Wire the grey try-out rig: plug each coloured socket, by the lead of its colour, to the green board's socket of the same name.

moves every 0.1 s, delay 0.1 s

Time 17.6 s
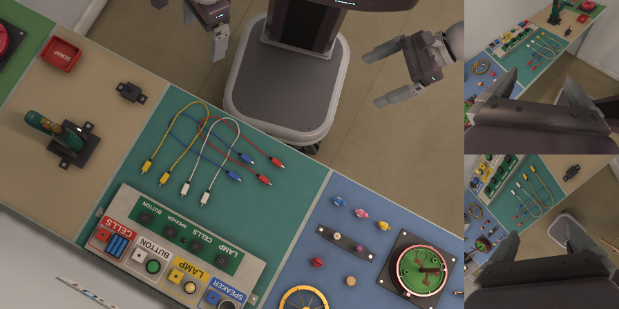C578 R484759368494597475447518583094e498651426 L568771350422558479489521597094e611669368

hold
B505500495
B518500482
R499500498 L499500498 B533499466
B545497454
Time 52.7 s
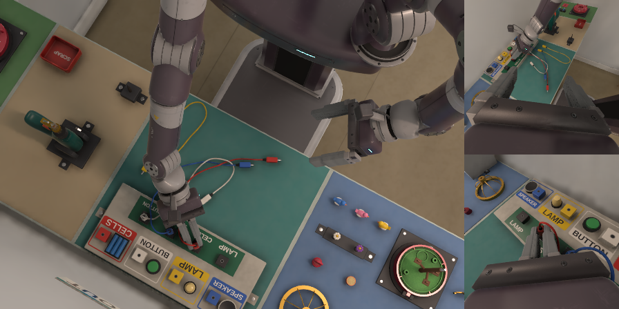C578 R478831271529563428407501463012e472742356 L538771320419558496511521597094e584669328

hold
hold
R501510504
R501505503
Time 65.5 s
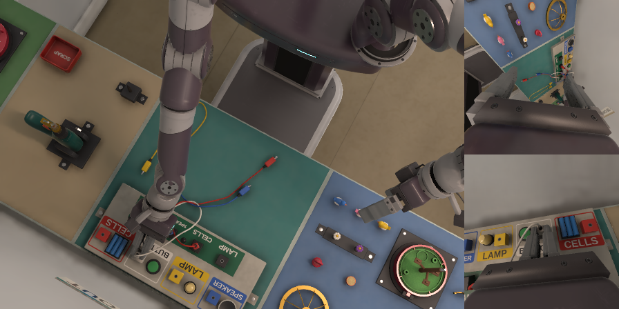C578 R445831266465567435412500548012e476749355 L570782287446582479431443455094e592669319

R500507503
R500502503
R500499502
hold
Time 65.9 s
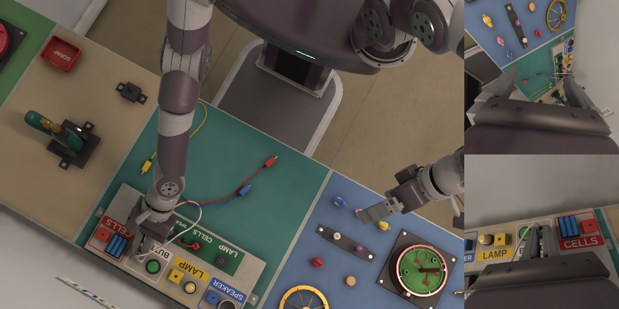C578 R445831266466569436412500548012e475746354 L569782286447582479431444454094e592668319

hold
hold
hold
R500499502500500500514
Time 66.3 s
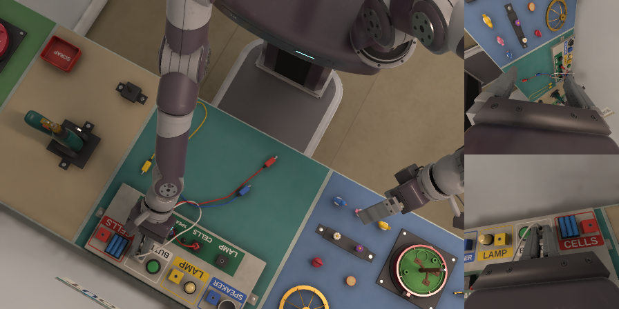C578 R445831265466570437412500548012e475745353 L569782286447582479431444454094e592668319

hold
hold
R500498501
R501496501
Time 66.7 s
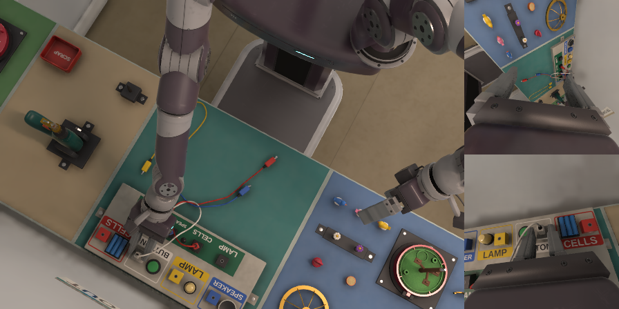C578 R445831266466570437412500548026e475745353 L569782287447582479431443455094e592668319

R502493503
R504485507e502481500 Le500501499
R507475510500499501500e504468501 Le500500500
R511468514501496505500
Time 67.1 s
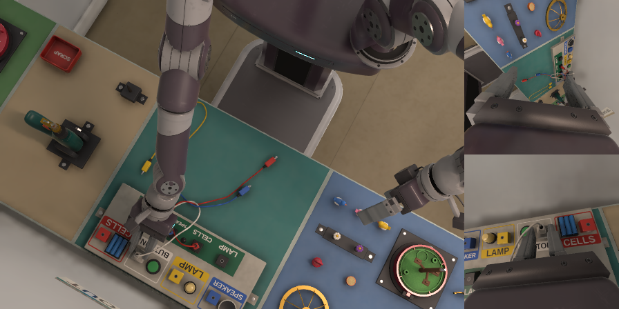C578 R446828267466570437412500548026e476740353 L569782287447582479431444455094e592668319

R515464517502492510500
R518465517503487517500
R518470517505481526500e514473513 Le500500500
R517477515505477532500e512477505 Le500500501
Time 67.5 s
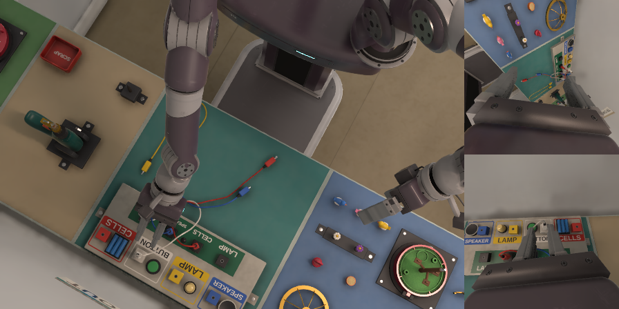C578 R453813273464566434408485536026e480725360 L569782287447582479431444455094e592668319

R515483512504474534500e509483499 Le499500501
R514487511504473535500e506490497 Le499500501
R514490510503473536500e503497498 Le500500501
R513492509501473537500e500502497 Le500500501
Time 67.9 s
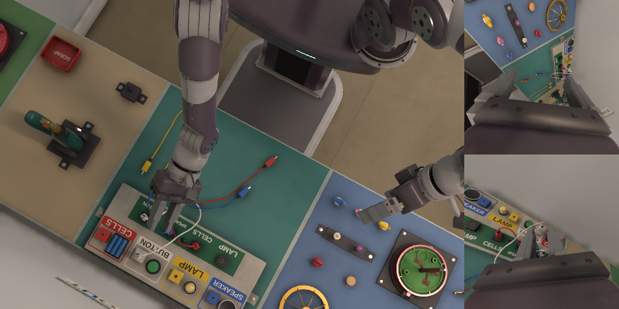C578 R460805279461551423421439499026e484717361 L569782287447582479431444455094e592668319

R513493509500473536500e496507499
R513494509499472536500e491510501
R513495508498472536500e486510497 Le500500500
R513497508497471536500e482512498
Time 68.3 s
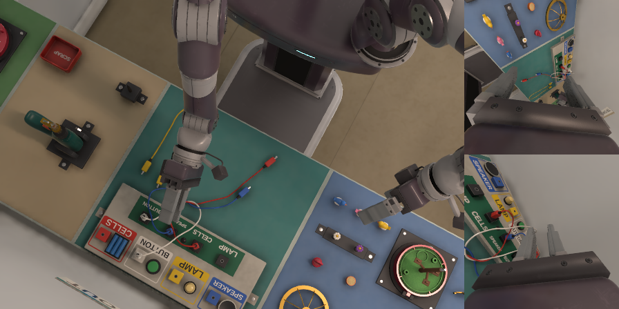C578 R466802283474532409470408476026e483719361 L569782287447582479431444455094e592668320

R513498508496471536500e479513502
R513499509494470535500
R513499508493470534500
R513500508493469533500
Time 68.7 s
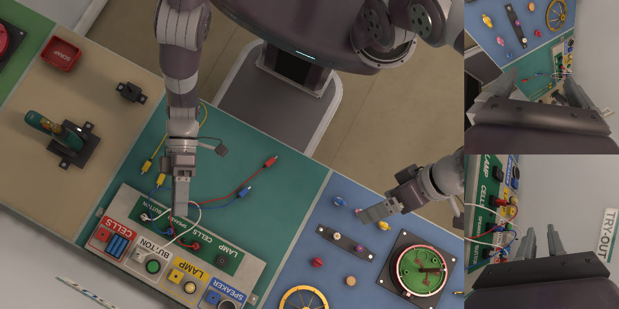C578 R472801286503519402532407483026e474724361 L569782287447582479431444455094e592669320

R513501508493468532500
R513502508492468531500
R514503508491467531500
R514504509491466530500
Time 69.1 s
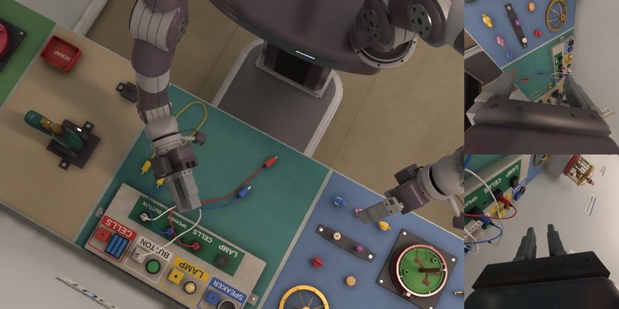C578 R478802289540518410572433519026e464727363 L569782287447582479431444455094e592669320

R514505509490465529500
R513506508490464527500
R514507508491463526500
R514509508492463524500
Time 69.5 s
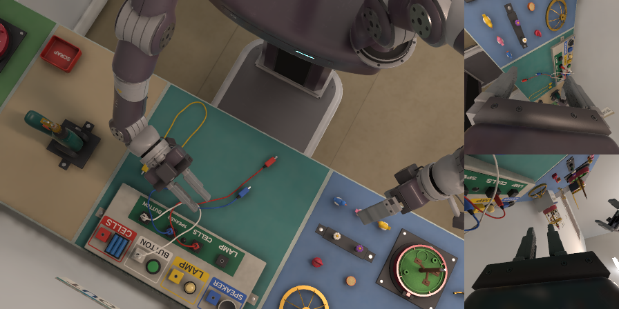C578 R484804292571530437570472566026e459728360 L569782287447582479431444455094e592669320

R514510508492462523500
R514511508493462522500e511508482 Le500500499
R515513509494461521500
R515516509495460519500
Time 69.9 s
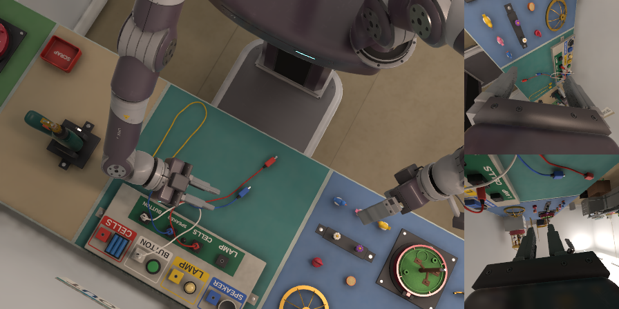C578 R490809295583552478525501597026e461730353 L569782287447582479431444455094e592669320

R515519509497459518500
R515522509498462517500
R514524509499467515500
R512524509500473512500e524527486 Le500500498
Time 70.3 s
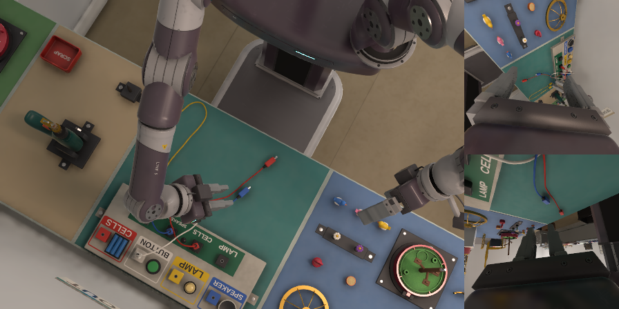C578 R497817298565573521464505593026e471738343 L569782287447582479431444455094e592669320

R509524507500481508500e519526491 Le500500497
R507522505500489504500e512524495 Le500500497
R505520505500494502500e507521499 Le500500497
R503516504
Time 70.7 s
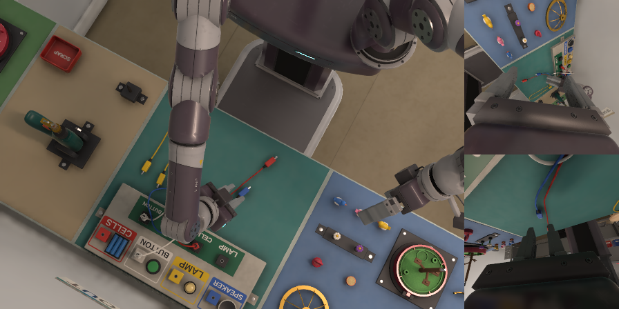C578 R501828301546580540436498577026e480750339 L569782287447582479431444455094e592668320

R502512502
R502509502
R501506502e501504501
R500503502
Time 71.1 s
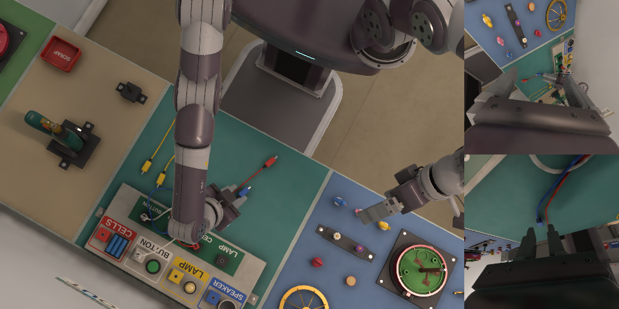C578 R502834302544580541435498576026e481757339 L569782287447582479431444455094e592668319

hold
hold
hold
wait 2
R502501502499499501494
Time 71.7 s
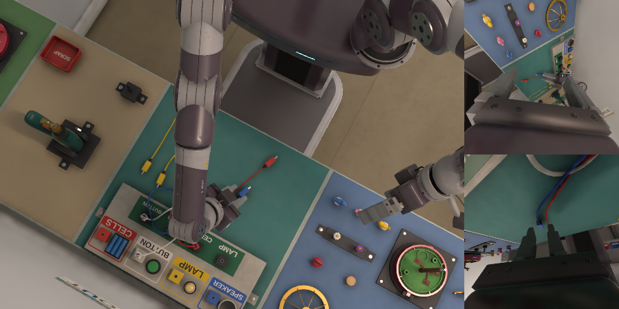C578 R502835302544580540435498576026e481757339 L569782287447582479431444455094e592668320

R505503504498499503500
R507506506497499504500e507482497
R507508506497499503500
R506508505498499502500
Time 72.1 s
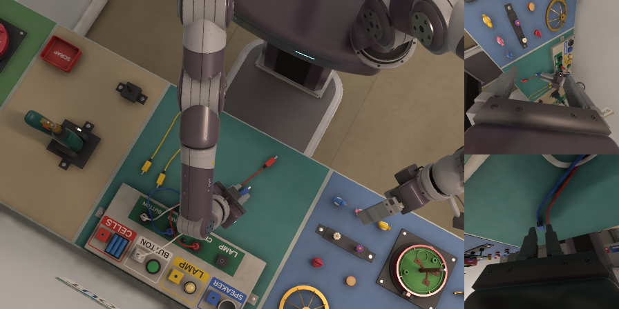C578 R505838303540583538434498575020e483752339 L569782287447582479431443455094e592668319

R503508503
R501505502
R501503502
R500501501499500500500
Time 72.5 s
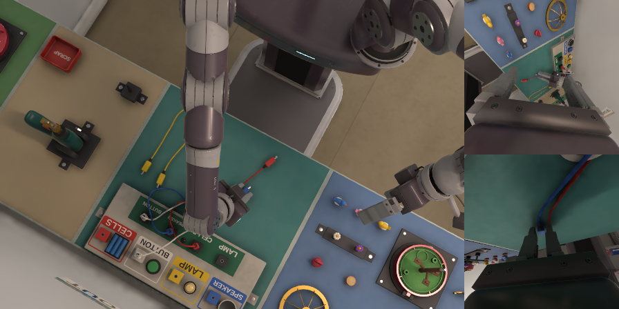C578 R506841304539584538433498574020e484753339 L569782287447582479431444455094e592668319

hold
hold
hold
R500499502500500500480
hold
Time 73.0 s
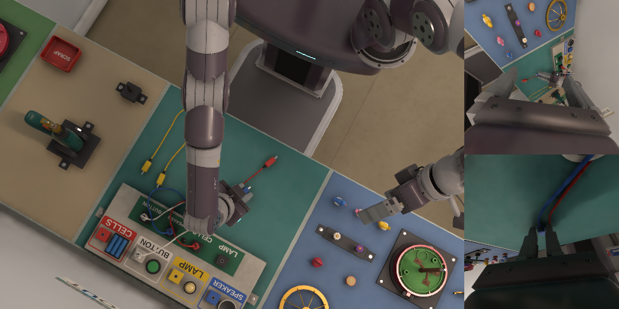C578 R506842304539584537433498574017e485753339 L569782287447582479431444455094e592668319

R500499501
hold
hold
hold
R500495500499500500500
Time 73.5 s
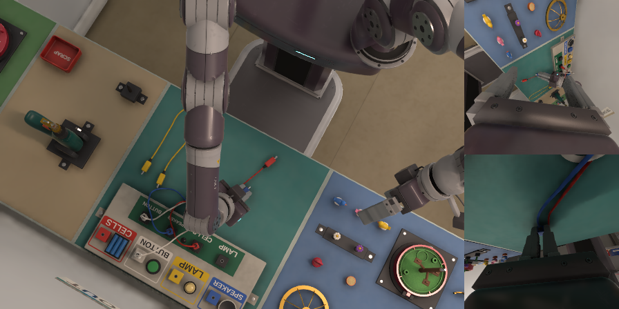C578 R506842304539584538433498574012e485754339 L569782287447582479431444455094e592668319

R499490498497500499500
R497484492492499498500
R495478485486497497500
R492473476477495496500
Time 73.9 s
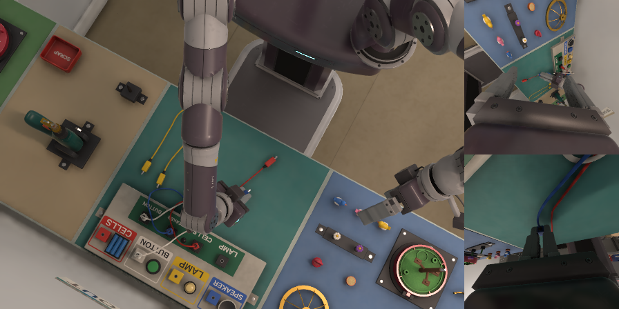C578 R505837301541586530432506573012e484747338 L569782287447582479431444455094e592668319

R489471468469494497500
R487473460462494501500
R486477456458494505500
R485481452458495513500
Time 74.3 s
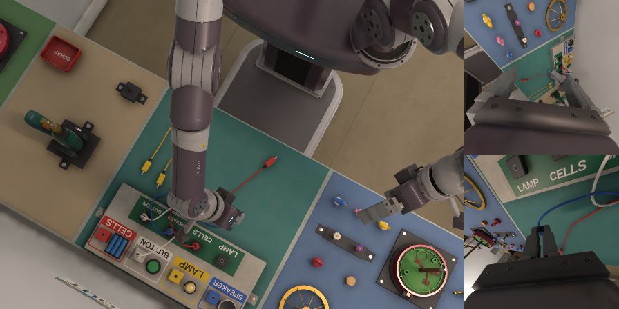C578 R501826285542590489426541554012e481728341 L569782287447582479431444455094e592668319

R484485449461498520500e512506522 Le501500499
R485489449466501526500
R485492451472504530500
R488497455479505530500
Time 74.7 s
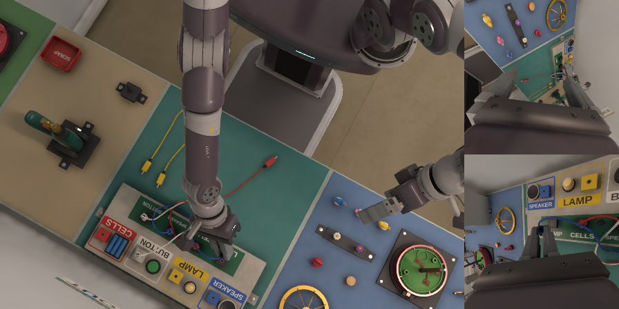C578 R494821263515581443411537528012e485728349 L569782287447582479431444455094e592668319

R491500460485506528500
R493503468491505523500
R494506477495504517500
R496508485497503510500
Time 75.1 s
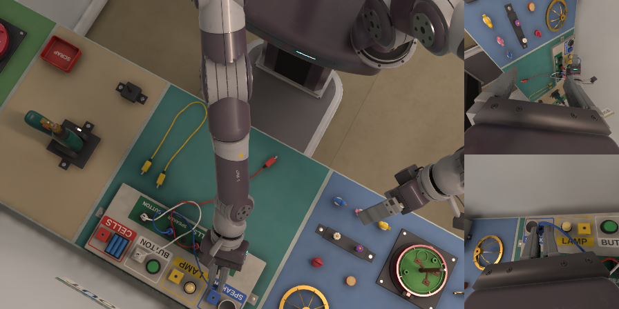C578 R490821246482567428405506530012e494732338 L569782286447582479431444455094e592668319

R498508491498502504500
R499506495499500501500
R500504498
hold
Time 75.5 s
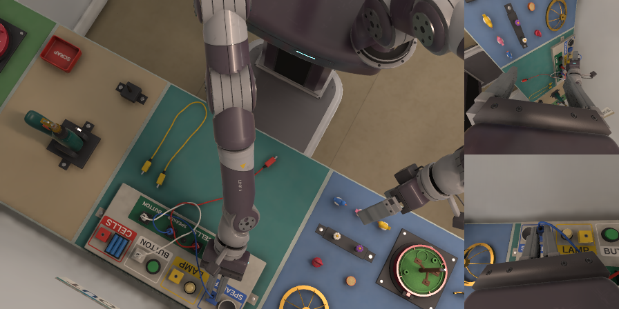C578 R489825242476565428405500532012e496741336 L569782287447582479431444455094e592668319

hold
hold
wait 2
R500499501
Re501505503 Le500501500
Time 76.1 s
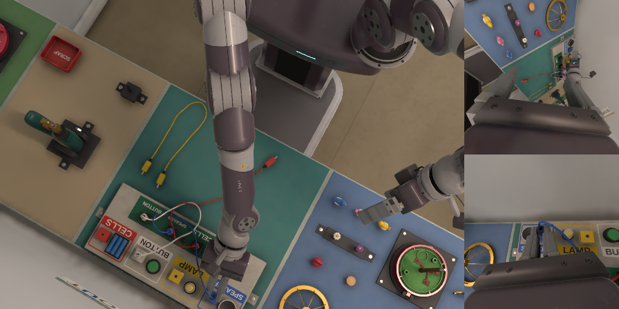C578 R489825242476565427405501532012e496742336 L569782287447582479431444455094e592668319

hold
R499500501501500500500
R499502500503500499500
R500504501503500499500
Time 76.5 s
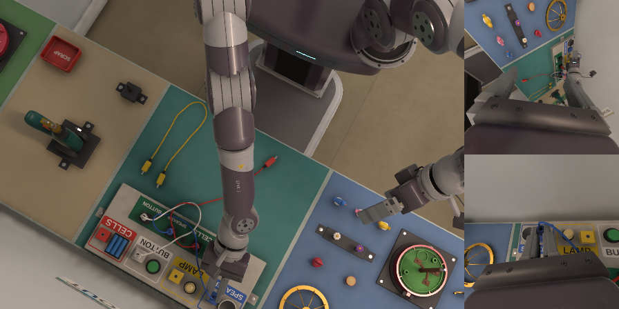C578 R489826241476566428405500532012e496743336 L569782287447582479431444455094e592668319

R500505502
R500504502501500500500
R500503501
R500504502
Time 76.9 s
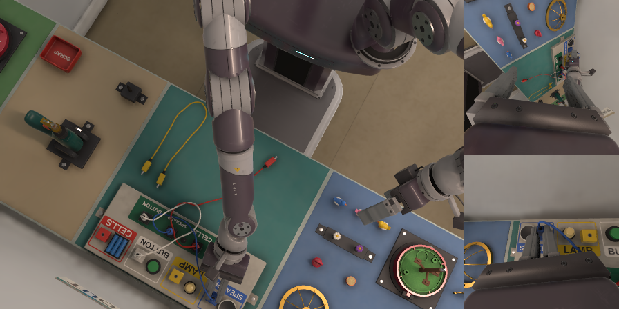C578 R489828241476568430405500532012e496745336 L569782287447582479431444455094e592668319

R499505502
R499507502
R500510503
R500513504
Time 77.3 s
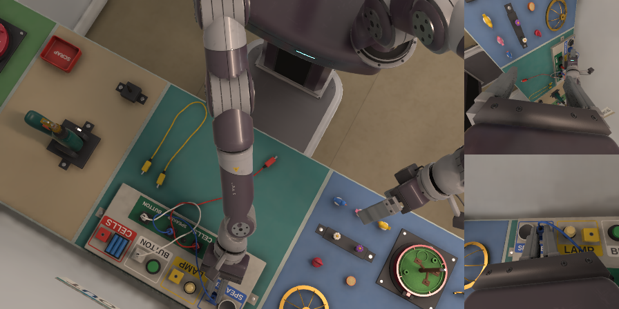C578 R489831241476567430405500532012e496749336 L569782287447582479431443455094e592668319

R500516504
R500517505
R501516506
hold
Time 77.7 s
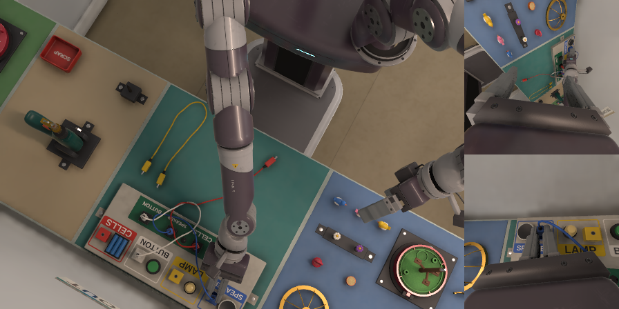C578 R489832241475566429406500533012e496755338 L569781288447582479431443455094e592668319

hold
R500512505
R500506504
R500501503
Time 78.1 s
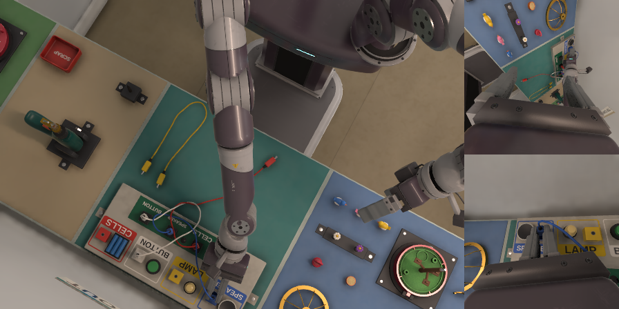C578 R489832241475566429406500533012e496755338 L569782287447582479431443455094e592668319

R501497503
R501495502
hold
hold
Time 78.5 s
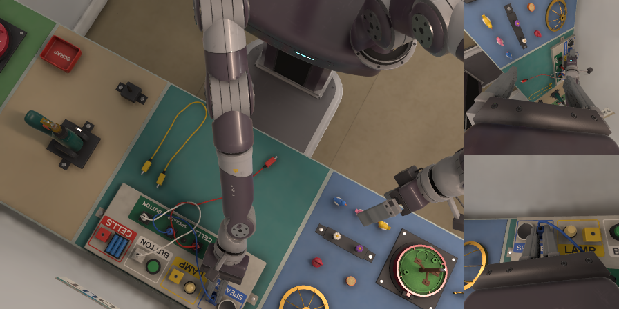C578 R489832241476568431405500532012e496750336 L569782286447582479431444454094e592668319

hold
R501495502499500499514
hold
R500497503500500500500
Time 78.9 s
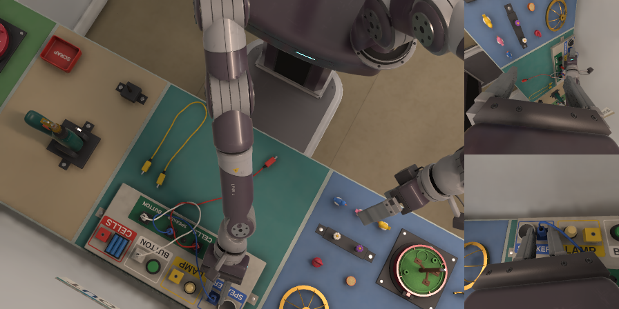C578 R489831241477567430405501532026e496750336 L569782287447582479431444455094e592668319

R500499504
R501499506
R503495512e503487503 Le500501500
R506490522500500499500
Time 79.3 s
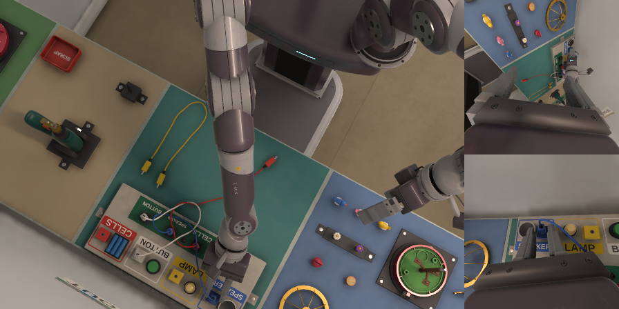C578 R490831243476568430405500532026e496748336 L569782287447582479431444454094e592668319

R511487533501499494500
R515488543503498488500
R518490551506497481500
R519493558511496475503
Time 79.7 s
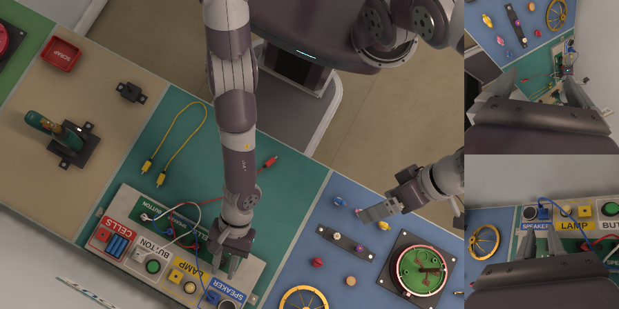C578 R495826258487572432405512530026e497735343 L570782287446582479431443455094e592668319

R519497560518497471500
R520500558524499469500
R520503555529501471500e484478494 Le500500501
R520505552534502474500e486484481 Le500501502
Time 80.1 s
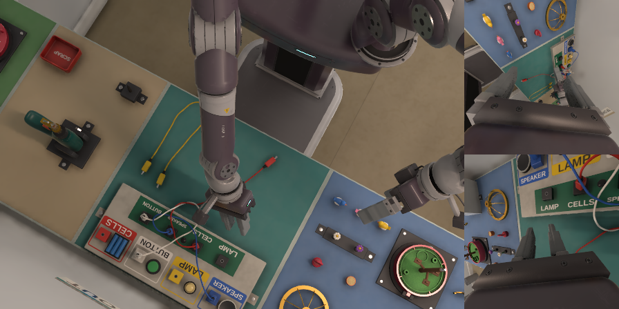C578 R504825284523587456417541537029e490725357 L569782287447582479431443455094e592668319

R519506549538504479500e490496475
R517507547541505484500
R516508542540505490500
R515510538537504494500
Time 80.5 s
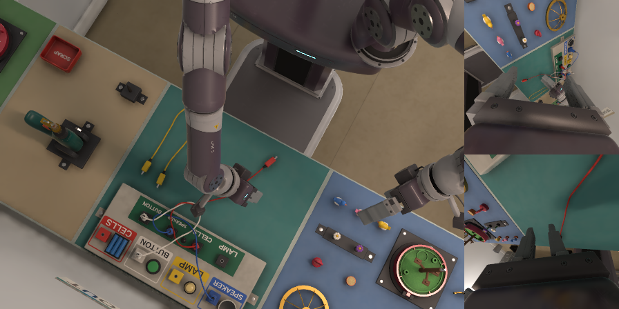C578 R512828304546589504432532566029e485723348 L569782287447582479431444455094e592668320

R513511532531503497500
R511511526523502499500
R508510520515501500500
R506509514508501500500
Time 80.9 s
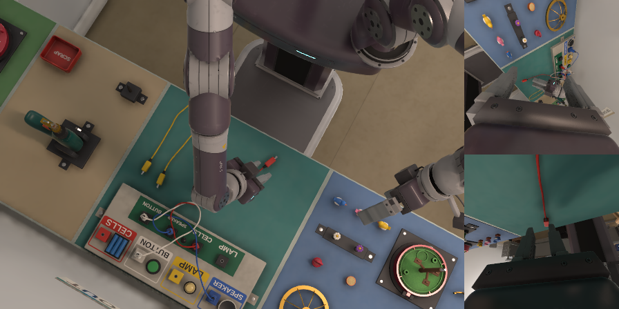C578 R517833317549578538436503576029e487735341 L569782287447582479431444455094e592668320

R505506508503501500500
R503504505501500500500
hold
hold
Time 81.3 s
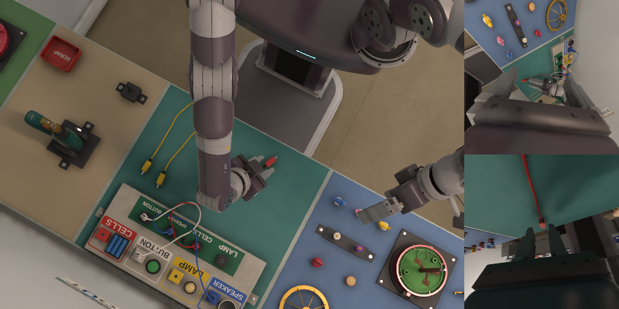C578 R518835320549576542436498577029e488739341 L569782287447582479431444455094e592668320

hold
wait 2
R502502503
R504505506
R505508508
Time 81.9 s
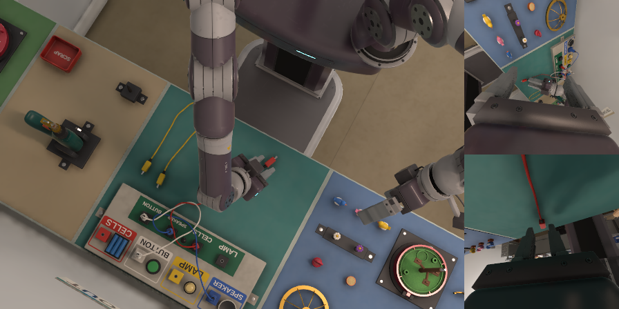C578 R519836321549576542436499577029e489740341 L569782287447582479431444455094e592668320

R506509508
R505510506
R503509504
R502506503
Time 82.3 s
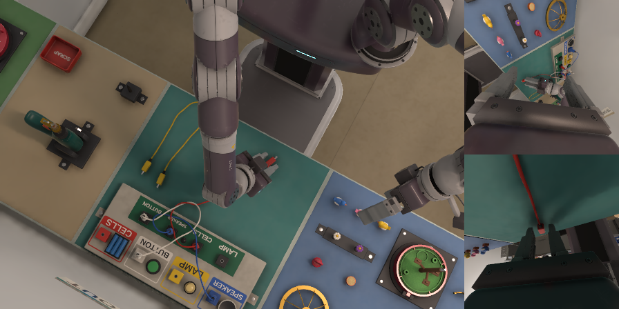C578 R521841323549576542436498577029e490742342 L569782287447582479431444455094e592668320

R501503502
R501502502
hold
R501502502500500500471
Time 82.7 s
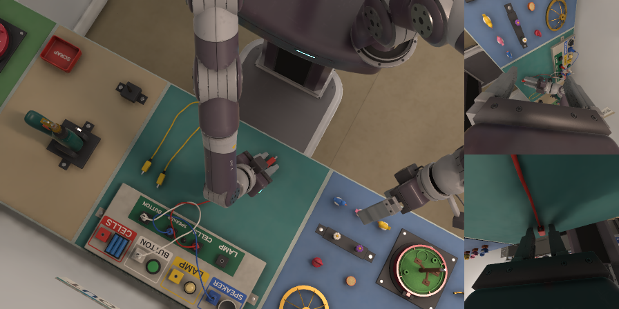C578 R522842323549576542436498577029e490744342 L569782287447582479431444455094e592668320

hold
hold
hold
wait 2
R500497501
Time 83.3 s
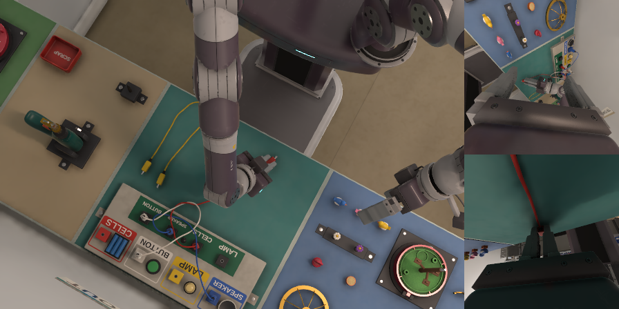C578 R521842323548576543436498577012e491744342 L569782287447582479431444455094e592669320

R499492501
R495481499498500498500
R489472497495500497500
R480465493490499494500
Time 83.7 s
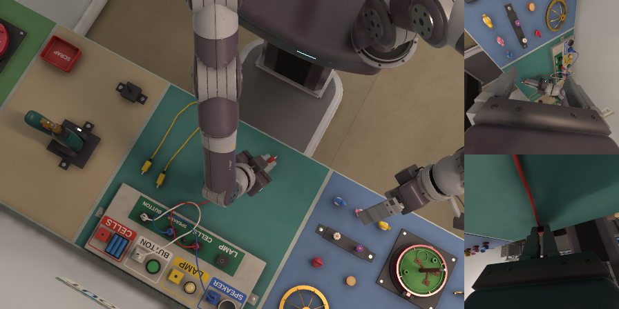C578 R521838323550576541436500577012e490739342 L570782286447582479431444455094e592668320

R471461490484498490500
R462461486476498488500
R455464483469498488500e463469524 Le500500500
R450469480464498492500e464477529 Le500500501
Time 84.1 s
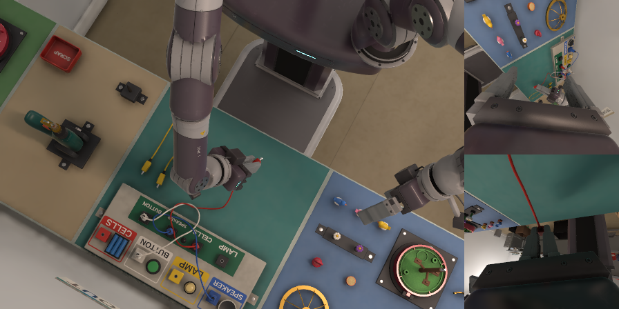C578 R509822318560577522437528572012e479722346 L569782287446582479431443455094e592668320

R446474478460499496500
R444479478460500503500
R442483476460501509500
R439487474462502516500
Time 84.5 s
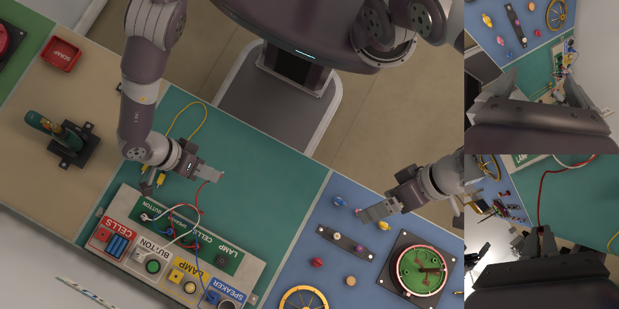C578 R483810306564572473438569537012e462713362 L569782287447582479431443455094e592669320

R437491474465504523500
R438496473470505529500
R438500473476506532500e497511510
R440505474483506533500e497511499
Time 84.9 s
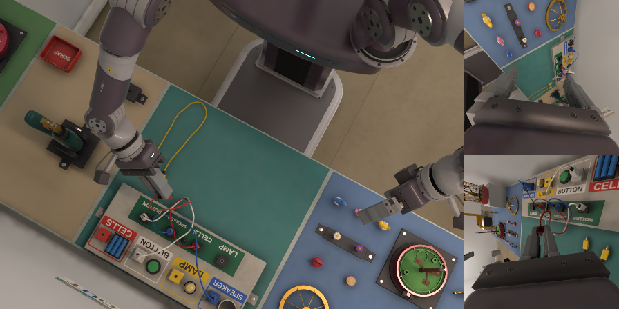C578 R459807295542567438419559509012e459716369 L569782287447582479431444455094e592669320

R445510475489506532500e500520496 Le500500499
R453514478495506527500
R461517482498505522500
R471519486500504516500e498525490
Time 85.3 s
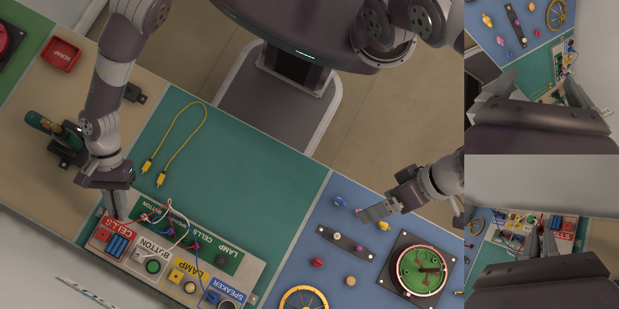C578 R435811284506565424402519508012e457724368 L569782287447582479431444455094e592669320

R480519489500503511500e495520488 Le499501501
R487518493e494518489 Le500500499
R492516495500500502500e494515491 Le500500497
R496514497
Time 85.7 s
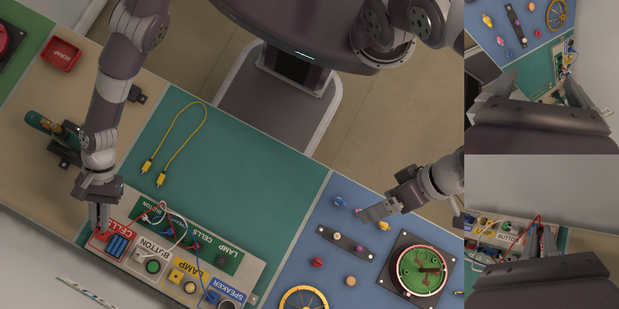C578 R425820279492565424401502512012e455733364 L569782287447582479431444455094e592669320

R499512498
R500508499
R500504500
hold
